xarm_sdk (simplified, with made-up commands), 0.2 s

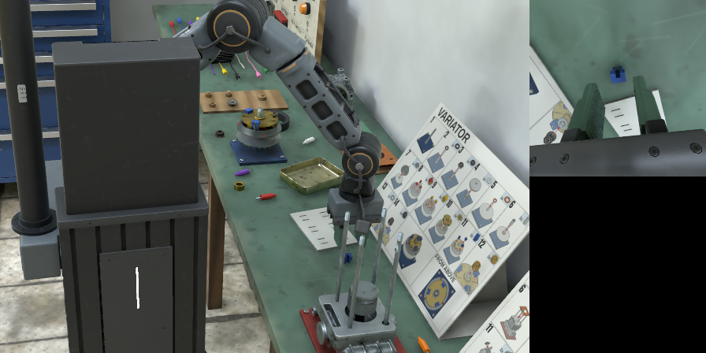R -156 -429 58, 1 1 -100, 6 100 1, 34. Base. Camera -1361 121 946, 83 -25 -50, -26 -96 6
arm.set_servo_cartesian([-156.3, -428.8, 57.6, 179.5, 0.4, 176.5])
arm.set_gripper_position(307)
base.move(0.0, 0.0, 0.0)

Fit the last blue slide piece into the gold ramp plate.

arm.set_servo_cartesian([-156.0, -428.5, 53.5, 179.5, 0.3, 176.5])
base.move(-0.2, 0.0, 0.0)
